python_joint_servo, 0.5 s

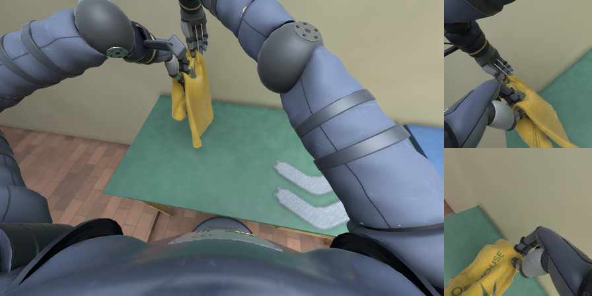R joints 103 -21 -79 21 74 -79 31, 665 133 1152, -15 -3 -99, 97 20 -16, 0, tips 16 42 123, 22 56 126, 4 55 125, -13 50 122, -28 51 110. L joints 94 53 -75 125 61 -77 59, 521 142 1150, 21 -6 -98, -94 25 -22, 0, tips 16 -44 121, 21 -59 125, 4 -59 125, -13 -54 121, -28 -56 109. Torso joints 718. Base. Head 3 58. Camera 119 4 1414, 53 3 -85, 5 -100 0
right.servo_j([1.796, -0.369, -1.372, 0.363, 1.290, -1.385, 0.535])
right.gripper.move(0.000)
right.move_thumb(0.016, 0.042, 0.123)
right.move_index(0.022, 0.056, 0.126)
right.move_middle(0.004, 0.055, 0.125)
right.move_ring(-0.013, 0.050, 0.122)
right.move_little(-0.028, 0.051, 0.110)
left.servo_j([1.644, 0.925, -1.300, 2.184, 1.062, -1.342, 1.025])
left.gripper.move(0.000)
left.move_thumb(0.016, -0.044, 0.121)
left.move_index(0.021, -0.059, 0.125)
left.move_middle(0.004, -0.059, 0.125)
left.move_ring(-0.013, -0.054, 0.121)
left.move_little(-0.028, -0.056, 0.109)
torso.move(0.718)
base.move(0.000, 0.000, 0.000)
head.move(0.052, 1.014)

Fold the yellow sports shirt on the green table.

right.servo_j([1.739, -0.307, -1.391, 0.499, 1.255, -1.370, 0.617])
right.move_thumb(0.018, 0.058, 0.116)
right.move_index(0.020, 0.043, 0.121)
right.move_middle(0.004, 0.050, 0.123)
left.servo_j([1.589, 0.921, -1.325, 2.210, 0.989, -1.316, 1.057])
left.move_thumb(0.018, -0.055, 0.117)
left.move_index(0.020, -0.048, 0.121)
left.move_middle(0.005, -0.054, 0.123)
left.move_ring(-0.013, -0.055, 0.121)
head.move(0.049, 1.014)
